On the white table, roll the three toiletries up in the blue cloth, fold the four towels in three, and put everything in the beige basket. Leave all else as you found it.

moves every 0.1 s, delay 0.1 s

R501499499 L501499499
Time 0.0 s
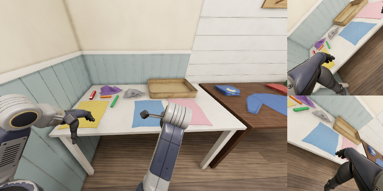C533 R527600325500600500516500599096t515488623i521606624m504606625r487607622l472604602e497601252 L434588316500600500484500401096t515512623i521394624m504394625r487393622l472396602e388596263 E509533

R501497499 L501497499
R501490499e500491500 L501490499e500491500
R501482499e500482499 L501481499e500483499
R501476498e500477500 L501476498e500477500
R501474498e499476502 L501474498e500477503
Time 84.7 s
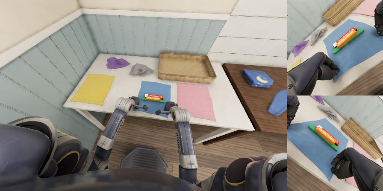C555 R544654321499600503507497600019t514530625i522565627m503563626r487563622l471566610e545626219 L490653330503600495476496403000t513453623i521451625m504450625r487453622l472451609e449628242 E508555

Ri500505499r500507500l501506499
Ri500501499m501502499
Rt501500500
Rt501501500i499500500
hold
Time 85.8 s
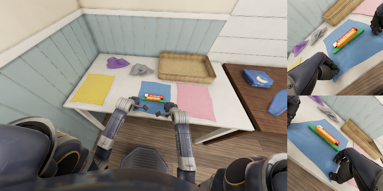C555 R544657322499600505507495600036t515521624i521573626m504573625r487573622l472574609e543625217 L490653330503600495476496403000t513453623i521451625m504450625r487453622l472451609e449628242 E508555

R500506499
R500505499
R500504500
R500503500
hold
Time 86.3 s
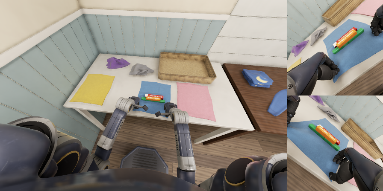C555 R544657322499600505507495600036t515521624i521573626m504573625r487573622l472574609e544626218 L490653330503600495476496403000t513453623i521451625m504450625r487453622l472451609e449628242 E508555

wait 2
Rt500505500i500494499m500495500r500494500l500494500
Rt500512500i500488499m500488500r500488500l500489500
R500503499501500500500i500489500r500492500l500492500
Rt501504499i500499500m500500499r500495499l500496500
R500502499t501508498i500496499m500499499r500495499l500495500
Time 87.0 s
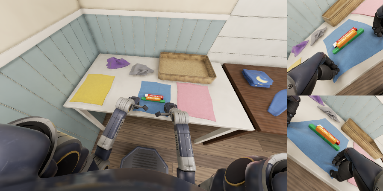C555 R544657322498600505507495600017t515530624i521562625m504562625r487563622l472565609e543625218 L490653330503600495476496403000t513453623i521451625m504450625r487453622l472451609e449628242 E508555

R500501499t501510497i500495498m500498499r500494500l500494500
Rt501509498i500494499
R499501499m500498500
hold
R500501499i500499500m500499500
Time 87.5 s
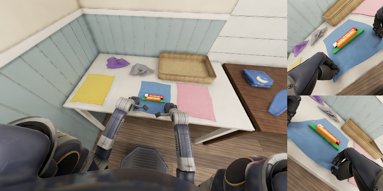C555 R544657321499600506507495600004t516540622i521557624m504561624r487557622l472559609e543625217 L490653330503600495476496403000t513453623i521451625m504450625r487453622l472451609e449628242 E508555

Rt500501500i500499500r500499500l500499500
hold
Rt500501500i500499500m500499500r500499500
Rt500501500r500499500l500499500
hold
Rr500499500
Ri500499500
Rt500501500m500499500
Rt501507498i500495499m500497500l500499500
Rt501511496i500493497m500496499r500499500
Rt501511496m500496499
Rt501511496i499492497r500498500l500499500
hold
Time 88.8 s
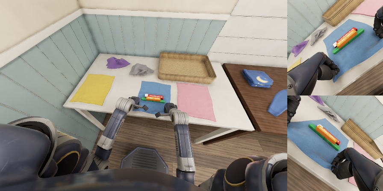C555 R544657322499600506507494600000t516543622i521556624m504557624r487554622l472556609e542625217 L490653330503600495476496403000t513453623i521451625m504450625r487453622l472451609e449628242 E508555

Rt501511496m500497499
Ri500491497l501499500
Rm500497499
Rm500497500r500499500l500499500
Rt501512495i499490497l500499500
hold
R500500499498500500500m500498499r500499500l500499500
R500496498497500500500t501513495i499490496l500498500 L500499499502500500500
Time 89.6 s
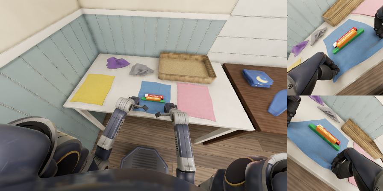C555 R544657322499600506507494600000t516543622i521556625m504554624r487552622l472554609e543625217 L490653330503600495476496403000t513453623i521451625m504450625r487453622l472451609e449628242 E508555

R500493498497500500500r500499500 L500499499503500500500
R500491497496500500500i500489496m500498499 L500499498503500499500
R499492495r500499500 L500499497
R499495494m500497499 L499499497501500500500
R499497493499500500500t501513495 L499499495
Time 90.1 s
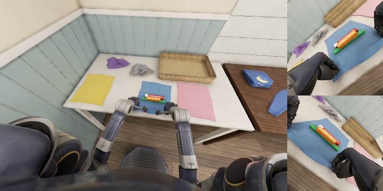C555 R543654320498600500507500600000t516544622i522556625m504554624r487551622l472552609e546626220 L490653329503600499476500403000t513453623i521451625m504450625r487453622l472451609e447627239 E508555

R499498492 L499500492
R499498491 L499500490
R499498490i498488496r500499500l500499500 L498499487
R498499489 L498499486
R498499489m501497499 L498499486
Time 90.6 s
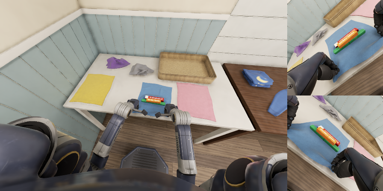C555 R543653315498600499507501600000t516544622i521556626m504553624r487550622l472552609e542625216 L489652324503600499476500403000t513453623i521451625m504450625r487453622l472451609e446627235 E508555

R499499491t502514494 L498499488
R499500493i500487495 L498500490
R499500495m500497499 L499500494
L500500497
Ri498488495
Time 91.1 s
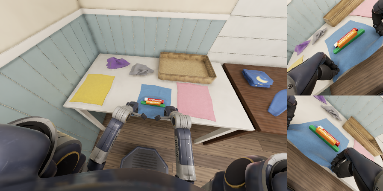C555 R542653312499600499507501600000t516544622i522555626m504553624r487550622l472551609e538623212 L488652320503600499476500403000t513453623i521451625m504450625r487453622l472451609e444625230 E508555

Rr500499500
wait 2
R500495501 L500495501
R501490503499500501500 L501490504499500500500
R501486505 L502487507498500500500
R501485507498500501500 L502486509497500501500
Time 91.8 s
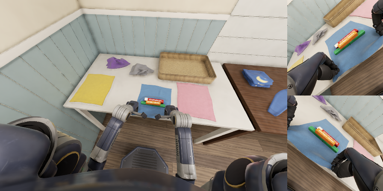C555 R542651313498600499507502600000t515544622i521555626m504553624r487549622l472551609e540624214 L489650321503600499476499403000t513453623i521451625m504450625r487453622l472451609e445626232 E508555

R502485508497500501500 L501485510497500501500
R502485509498500501500 L502486511497500500500
R502486511496500501500 L502487512496500501500
R502487512494500501500 L502487513495500502500
R503488513493500501500 L502487514494500502500
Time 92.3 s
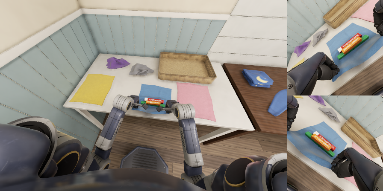C555 R543643318496600493507507600000t515544622i521555626m504553624r487549622l472551609e557628229 L490643327502600492476493403000t513453623i521451625m504450625r487453622l472451609e450628246 E508555

R502488515493500501500e541489545 L502488515493500501500
R502490516494500500500 L503490515493500501500
R502493516493499500500 L503492516493500502500
R502496516492500501500 L502496516492500502500
R502498517491500501500 L502499517492500502500
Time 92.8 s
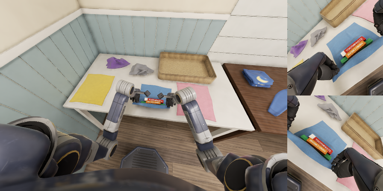C555 R544637326496598480506520598000t515544622i521555626m504553624r487549622l472551609e577622251 L491637335499598479477479405000t513453623i521451625m504450625r487453622l472451609e456626264 E508555

R502500517491500501500 L502500517492500502500
R503500515492500500500 L502499515492500502500
R502499511494500500500 L502499511494500501500
R501499508496500500500 L501499507496500501500
L500499503
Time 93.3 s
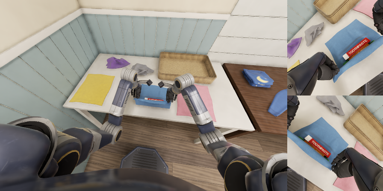C555 R546637334494593464506536593000t515544622i521555626m504553624r487549622l472551609e581614266 L492637343495593464478464409000t513453623i521451625m504450625r487453622l472451609e461621278 E508555

hold
hold
R500499499
R500500500 L500500500
R500501503498500500500 L501502503498500500500
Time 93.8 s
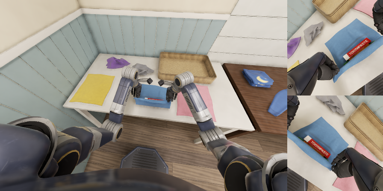C555 R546637335494593463506537593000t515544622i521555626m504553624r487549622l472551609e581614268 L492637344494593463478463410000t513453623i521451625m504450625r487453622l472451609e461620280 E508555

R500503506496500500500 L501504506496500500500
R501506509495500501500 L501506509495500501500
R502508511494500501500 L501508511494500502500
R502508511493500500500 L502509511494500502500
R502509510493501500500 L502509510494500501500
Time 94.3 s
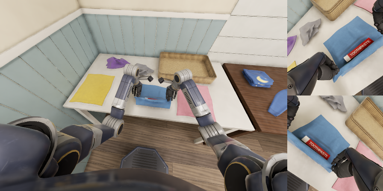C555 R546640340493589454505546589000t515544622i521556626m504553624r487549622l472551609e580609275 L493640348492589454479454414000t513453623i521451625m504450625r487453622l472451609e463616287 E508555

R501509509493500500500 L501510509493500501500
R501510509494500500500 L501510509493500501500
R501510508494500501500 L501511508494500501500
R501511507494500501500 L501511507495500502500
R501511507494500500500 L501511507495500502500
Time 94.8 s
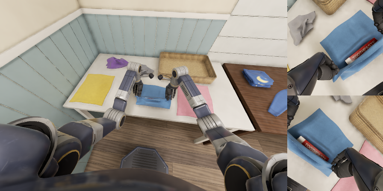C555 R547646344492581443505558581000t515544622i521556626m504553624r487549622l472551609e578604282 L494646353490582443480442421000t513453623i521451625m504451625r487453622l472451609e466610294 E508555

R500510506495500500500 L501510505495500501500
R500508503497500500500 L500508503496500501500
R501505501498500500500 L500505502
R500502500 L500502500499500500500
hold
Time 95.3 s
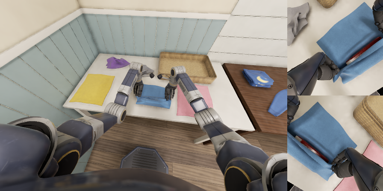C555 R548650347492577436505564577000t515544622i521556626m504553624r487549622l472551609e575601285 L494651356488577437482436425000t513453623i521451625m504450625r487453622l472451609e467607297 E508555

hold
hold
hold
hold
R501502501499501500500 L500502501
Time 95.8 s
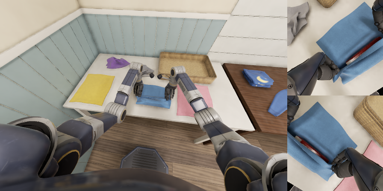C555 R548650347492577436505564577000t515544622i521556626m504553624r487549622l472551609e575601285 L494651356488576437481436426000t513453623i521451625m504450625r487453622l472451609e467606298 E508555

R501505503498501500500 L500504503499499501500
R501505503497500500500 L500504503498499501500
R501505503 L500504503498500501500
R500503501499500499500
L500500499500500500500
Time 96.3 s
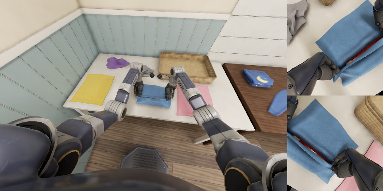C555 R548653348492574434505567574000t515544622i521556626m504553624r487549622l472551609e574599288 L494653357488575435483433427000t513453623i521451625m504450625r487453622l472451609e468604300 E508555

hold
hold
R500499499
R499498500500500501500t501510496i499490496m500499499r500502500l500501501 L500499500t505480490i499512494m501504497r500498500l500498501
R499497501t500498499i500499498m500505500r500507500l499508501 L500498501t504497497i500498500m500495500r500490501l499491501
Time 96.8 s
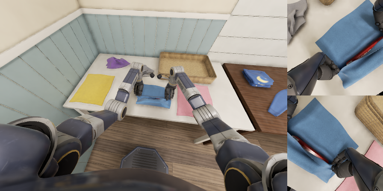C555 R548653349492574433506567574000t515544622i521556626m504553624r487549622l472551609e573599288 L495653358488575434483433427000t512453623i521451625m504450625r487453622l472451609e468604300 E508555

Rt500486502i500508500m500512501r500512500l500515500 L500498501499500500500t502516501i500486501m500484502r500486500l499485501
Rt500483502i500510499m500513501r500516501 Lt501522502i498484500m500488501r500484500l500486500
Rt500485502i500510500r500510500l501507500 Lm500489500
Rt500493501i500505500r500507500l501505500 L499499498i499493500r500493500l501493499
hold
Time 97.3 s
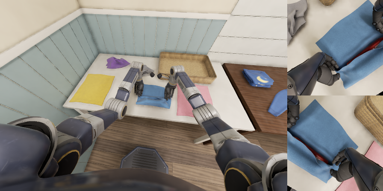C555 R548653349492574433505567574022t515529624i521565625m504566625r487565622l472566609e573598289 L495653358488574434483433428020t515470624i522436625m504436626r487435622l472435610e468602301 E508555

hold
Rl500501500
hold
R500499500501499500500 L500499500501500499500
R501495504504499500500 L501495504504501499500
R502491509507500500500 L501491509507501499500
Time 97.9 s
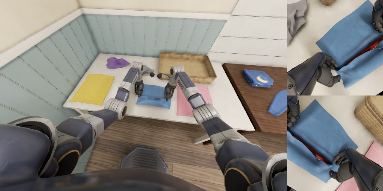C555 R548653349492574434505567574026t515526625i521567625m504567625r487567622l473569609e573598289 L495653358488574434483433428025t515473624i521433626m504433625r487432622l472431609e468603301 E508555

R502487512510500499500 L502487512510500498500
R503484514513500499500e509500497 L502484513512500497500
R502483512514500499500e511502494 L502483512514500496500
R502482509514500499500 L501482510514500496500
R501483506513500500500 L500483507513500497500
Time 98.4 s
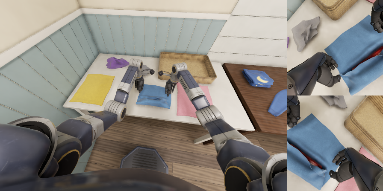C555 R550645358494588453505548588026t515526625i521567625m504567625r487567622l473569609e578600285 L496645366492588453479452415025t515473624i521433626m504433625r487432622l472431609e466606298 E508555

R500485505512500500500 L500485504512500497500
R500488503510500499500 L500488502509500498500
R500491500507500499500 L500491501506500499500
R500495499503500500500 L500495500503500499500
hold
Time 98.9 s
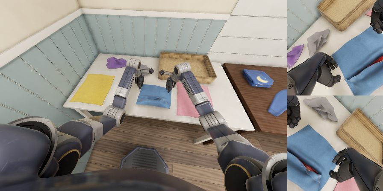C555 R550639361495595469506531595026t515526625i521567625m504567625r487567622l473569609e581603282 L497639370496595469477468408025t515473624i521433626m504433625r487432622l472431609e465610295 E508555

hold
hold
hold
R503500504502500500500 L502500506503500500500
R507502509505501500500 L506502513505500499500
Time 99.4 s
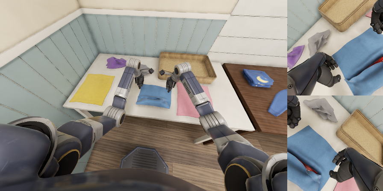C555 R551639362494595471506530595026t515526625i521567625m504567625r487567622l473569609e581603281 L497639371496596471477471407025t515473624i521433626m504433625r487432622l472431609e465610295 E508555

R510504513506502499500 L508504517506500498500
R511507515507502499500 L509506519507500498500
R510509515508502499500 L508509519508500499500
R509510512508502499500 L507510517508499498500
R507511511509502499500 L506511515508499498500
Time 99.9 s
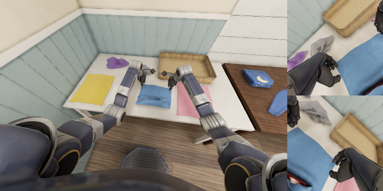C555 R556643370495599484510517598026t515526625i521567625m504567625r487568622l473569609e581605279 L502643382500599483477483404025t515473624i521433626m504433625r487432622l472431609e466608296 E508555

R505513510509502499500 L505513513509500498500
R504514509508502499500 L503514511508500498500
R503514508507502500500 L502515509507500499500
R502516506504501500500 L501516507505500499500
R501515505 L501516505
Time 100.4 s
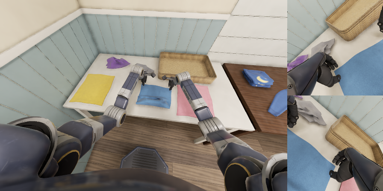C555 R559651376496600496513504599026t515527625i521567625m504567625r487568622l473569609e580608276 L504651389502600495476496403025t515473624i521433626m504433625r487432622l472431609e466609294 E508555

R500512503 L500512504
R499509502 L500509502
R500505500
hold
hold
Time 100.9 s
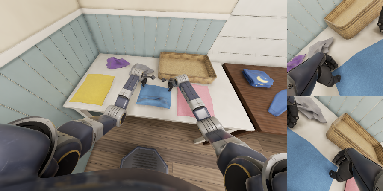C555 R559656377496600497513504599026t515526625i521567625m504567625r487568622l473569609e579608277 L504656390503600496476497403025t515473624i521433626m504433625r487432622l472431609e466609295 E508555

hold
L499500499
R499500499 L499501499
R499501499501500500500 L499502499499499500500
R499502499 L499502498
L499502498
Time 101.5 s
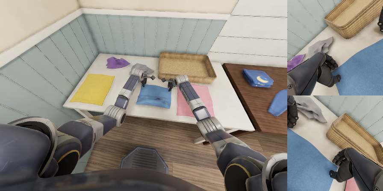C555 R559657377496600497513503599026t515526625i521567625m504567625r487568622l473569609e579608276 L504657390503600496477496403025t515473624i521433626m504433625r487432622l472431609e466609295 E508555

R499502498
L499503499i500499499m500499500
hold
R500502499 L499503498
Ri500501500 Lm500499501
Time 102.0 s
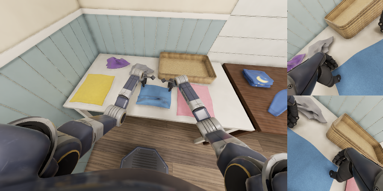C555 R559657378496600498513502599025t515527625i521567625m504567625r487568622l473569609e579608277 L504657391503600496477497403025t515473624i521433625m504434624r487432622l472431609e466609295 E508555

Rm500501501 Li500499501
hold
Li500500501m500498502
hold
Rt500506500i500496501m500496501r500494500l500495500 Lt500495500i500505500m500504501r500506500l500505500
R499503499499500500500 L499505498i500506500m500505500
R499504498498500500500t500505500i500495500m500495500r500494499l500495500 Lt500495500i500506500m500505500r500506500l500505500
Rt500505500i500493500m500494500r500494499l500494500 L499505497t500496500i500506500m500505500r500506499l500505500
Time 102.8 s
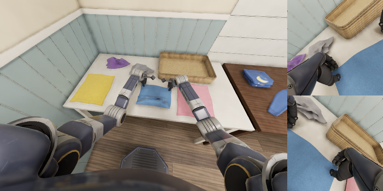C555 R559657378496600498513502599018t515531625i521565626m504564626r487562622l473565610e578608277 L504657391503600497477497403017t515469624i521437626m504437625r487437622l472435609e466609295 E508555

R499504497t500505500i500492499m500495500r500494500l500494500 Lt500496500i500506500m500505500r500506500l500505500
Rt500505500i500492499m500495500l500494500 Lt500496500i500508499m500505500r500506500l501505500
R500503497t500505500i500491499m500494500r500495500l500494500 L499505497t500496500i500508499m500505500r500505500l501505500
Rt499505500m500495500r500494500l500494500 L499504497t500496500i500508499m500505500r500506500l500505500
Rt499505500i500494500m500495500r500494500l500494500 L499504497499501501500t500495500i500506499m500505500r500506500l500505500
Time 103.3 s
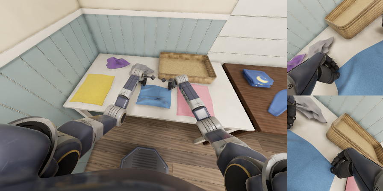C555 R559657378496600497513503599000t515539625i521555626m504554625r487553622l472555610e579608277 L504657391503600496477497403002t515463624i521446626m504445625r487447622l473443609e466609295 E508555

R499503498t500506500i500494499m500495500r500494500l500494500 Lt500495500i500506499m500505500r500506500l500505500
Rt500506500i500493499m500495500 Lt500495500i500505499m500505500l500505500
R499503498t500506499 Lt500494500m500505500l500505500
Rt500508497i499492497m500496499 Lt500494500
R500503498t501515495i499491497m501495498 Lt500494499i499502499m500501500
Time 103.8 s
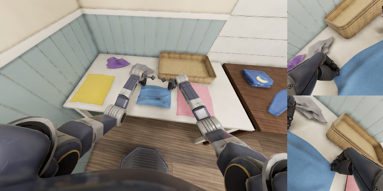C555 R559657378496600497513503599000t515541626i521551626m504550626r487547622l472549610e578608278 L504657391502600496476497403000t515459626i522449626m504452626r487453622l472450609e466609296 E508555

Rt501517495i499492497m501494498 Lt500492497i499506498m500502499
Lt501486495i499509496m501504498
L499504498t501485495i499510496
hold
hold
hold
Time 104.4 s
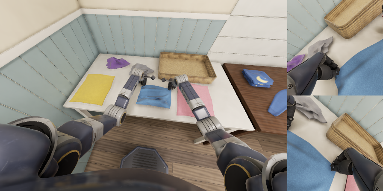C555 R559657378496600497513504599000t515541626i521549625m504550626r487547622l472549610e579608278 L504657391502600496476497403000t515457625i522450626m505454625r487453622l472451609e466609296 E508555

R499500498t502518494i499491497m500494497 L499500499t502485495i498510496m500503499
R499497498t502523492i499489496m500493497 L499498499t502481493i498512495m500504498
R500494499t502523491m501492496 L499495499t502481493i498513495
R500492499t503523491 L499492498
R500491499 L499491498t502482493
R500492499i496488495 L500492499500499500500
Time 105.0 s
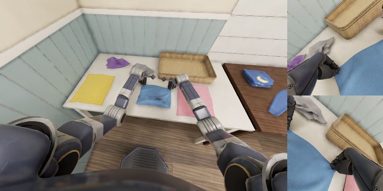C555 R559654377496600496513504599000t515545625i524550626m504550627r487547622l472549610e579608277 L504654390502600496476496403000t515454625i524450626m504454625r487453622l472451609e466609295 E508555

R499495499 Lm500504498
hold
Lt500503500i497499500m500496500r500496500l500496500
R500499499 L499499499
hold
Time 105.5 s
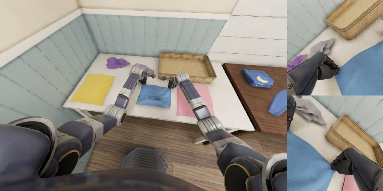C555 R559653377496600496513504599000t514545625i522550626m504550627r487547622l472549610e579607277 L504654390502600495477496403000t515456625i523449626m504453625r487451622l472450609e466609295 E508555

hold
L499499499t501497499i499500500
Lt501497499i500499500
hold
Lt501496499
Lt501497499
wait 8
Li501498500
Lt501498499i501495501l500499500
L500500498501500499500t501504499i501490502m500494500r500494500l499494501
L500501498502500499500t501513500i502482503m500487501r500487501l498487501
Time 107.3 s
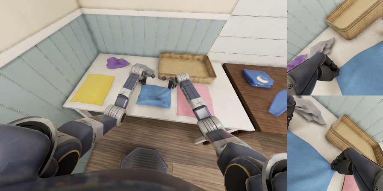C555 R559653377496600496513504599000t514545625i522550626m504550627r487547622l472549610e579607277 L504653390502600495477496403000t513459625i522451625m504450625r487449622l472447609e466609295 E508555

L499501498503499499500t501517500i501481501m500483501r500483501l500486500
L500501498i500485499m500488500r501489499
L500500498501500500500m500493499r500493499l501493499
Lr500497499l501495500
Li499499499
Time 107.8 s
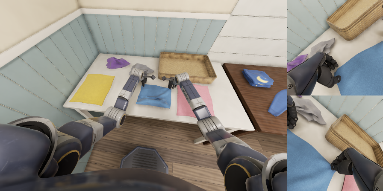C555 R559653377496600496513504599000t514545625i522550626m504550627r487547622l472549610e579607277 L504654390504600499478500402030t514476624i522431626m504432625r488432622l472431609e465611293 E508555

hold
Lt500499500
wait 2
L500501499
L500505499
L500508499501499500500
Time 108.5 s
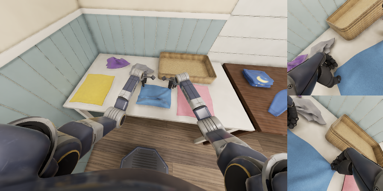C555 R559653377496600496513504599000t514545625i522550626m504550627r487547622l472549610e579607277 L504655390504600499478500402031t515476624i521430625m504431625r487430621l473428610e465611293 E508555

L500509499
L500508499
L499508498t501499500
L499507498
L499506498
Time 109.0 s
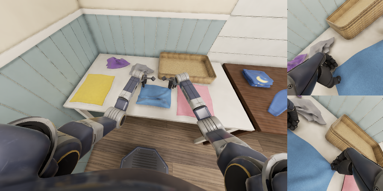C555 R559653378496600497513504599000t514545625i522550626m504550627r487547622l472549610e579608278 L505657391504600500479501402031t514476624i521430625m504431625r487430621l473428610e466611294 E508555

hold
L499505498
Lt502498500
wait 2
L499505498t501497500i500502500m500502500r500502500l500502500
L499506498499500500500t501495500i500504500m500504500r500505500l500505500
L499507498498500500500i500504500
Li500504500m500504500r500505500l500505500
